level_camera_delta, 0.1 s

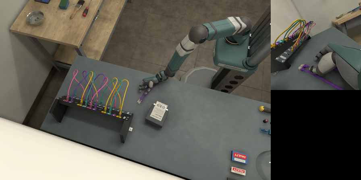R -9 1232 486, -43 36 -83, -88 2 47, 12, tips 15 27 124, 15 65 125, 7 44 74. Base. Camera 2090, -5 93 38, 100 5 0

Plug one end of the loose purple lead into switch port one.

R501507500500500500509t500492500i500509500m500500500 B500500500
